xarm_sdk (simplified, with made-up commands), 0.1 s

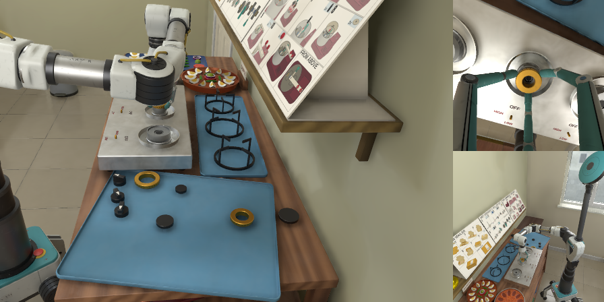R 556 -163 105, 0 0 -100, -69 -72 0, 47, tips 0 -30 199, 26 15 199, -26 15 199. Base. Camera -122 -1160 665, 61 59 -53, 72 -69 8
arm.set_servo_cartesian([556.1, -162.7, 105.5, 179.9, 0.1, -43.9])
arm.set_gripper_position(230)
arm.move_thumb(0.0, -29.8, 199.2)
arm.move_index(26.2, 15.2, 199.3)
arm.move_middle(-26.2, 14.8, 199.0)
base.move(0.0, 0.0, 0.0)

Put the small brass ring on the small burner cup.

arm.set_servo_cartesian([556.6, -162.9, 104.2, 179.9, 0.1, -43.9])
arm.set_gripper_position(246)
arm.move_thumb(0.0, -32.2, 198.6)
arm.move_index(28.0, 16.4, 199.3)
arm.move_middle(-28.1, 16.0, 199.0)
base.move(0.0, -0.2, 0.0)
